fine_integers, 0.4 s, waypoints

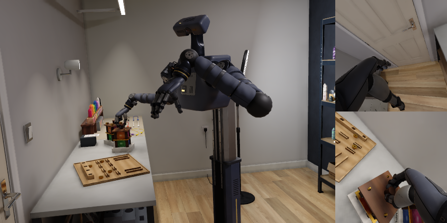R 174 -765 182, 0 -1 -100, 98 -19 1, 13, tips 16 34 124, 24 62 125, 6 62 125, -10 42 56, -22 42 50. L 457 320 435, 0 0 -100, -100 0 0, 96, tips 15 12 123, 21 -106 124, 4 -106 125, -13 -107 122, -28 -104 102. Base. Camera 1071 1307 625, -52 -84 -16, -84 54 -6
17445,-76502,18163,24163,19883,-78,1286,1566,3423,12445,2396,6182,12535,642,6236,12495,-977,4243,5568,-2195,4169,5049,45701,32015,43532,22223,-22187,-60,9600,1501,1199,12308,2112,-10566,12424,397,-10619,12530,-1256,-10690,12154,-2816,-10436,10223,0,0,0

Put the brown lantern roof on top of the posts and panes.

17407,-76571,18036,24166,19885,-83,2438,1561,2583,12444,2398,6991,12527,645,7047,12499,-989,4226,5593,-2143,4130,5071,45685,31954,43555,22225,-22190,-62,9600,1500,1197,12309,2112,-10565,12424,397,-10619,12530,-1257,-10691,12154,-2816,-10436,10223,-1,-2,0
